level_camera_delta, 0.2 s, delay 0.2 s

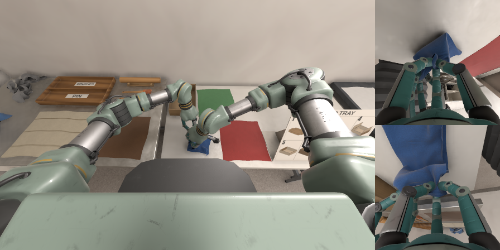R 20 602 291, -28 95 13, -74 -12 -66, 4, tips 0 -14 148, 10 4 147, -6 0 148. L 34 601 362, 25 93 -28, 51 12 85, 4, tips 0 3 146, 10 -10 147, -10 -9 147. Base. Head 0 57. Camera 1495, 0 84 54, 100 0 0

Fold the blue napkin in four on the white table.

R540522492500501507501t500516492i481491488m521491486 L539522494501501503496t500487493i483515489m515512490 B500500500
